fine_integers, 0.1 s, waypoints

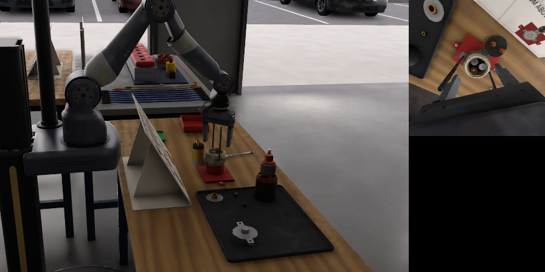R 526 -1 135, -1 0 -100, -76 65 1, 82. Base. Camera 40 -1538 783, 26 90 -36, 97 -26 4
52608,-127,13491,13163,-28462,-125,8234,0,0,0

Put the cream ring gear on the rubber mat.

52544,-128,10583,13310,-28349,-135,8234,29,-60,-4
